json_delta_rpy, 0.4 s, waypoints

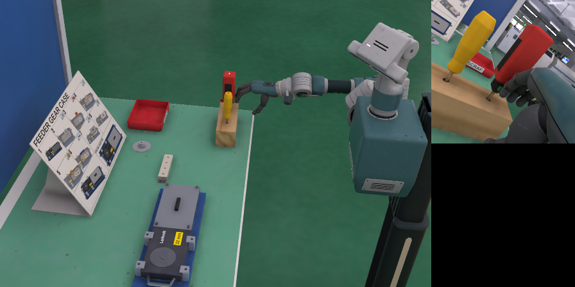R 423 -456 97, 50 -6 -86, 84 -18 50, 62, tips 15 8 125, 21 85 125, 4 85 125, -12 86 122, -28 88 110. Base. Camera 387 1287 1236, 7 -79 -60, -99 -11 3

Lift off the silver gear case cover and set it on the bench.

{"arm": {"position": {"x": -43.1, "y": 5.5, "z": 154.5}, "rotation": {"roll": -5.5, "pitch": 8.6, "yaw": -1.9}, "thumb": {"thumb_x": 0.2, "thumb_y": -0.6, "thumb_z": 0.0}, "index": {"index_x": 0.0, "index_y": -0.2, "index_z": 0.0}, "middle": {"middle_x": 0.1, "middle_y": -0.4, "middle_z": 0.0}, "ring": {"ring_x": 0.1, "ring_y": -0.2, "ring_z": 0.0}, "little": {"little_x": 0.1, "little_y": 0.0, "little_z": 0.0}}, "base": {"forward": 0.1, "left": -0.2, "turn_left": 0.0}}
